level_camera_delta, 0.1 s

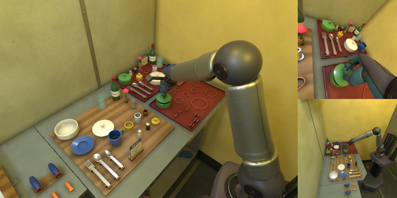R 85 635 742, 0 100 0, -8 0 100, 5, tips 15 36 124, 24 56 126, 7 57 125, -10 43 56, -22 42 51. Base. Camera 707, 0 67 74, 100 -1 0

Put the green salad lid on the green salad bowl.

R500503499499500500495t501513496i498493497m499495497r500499500l501500500
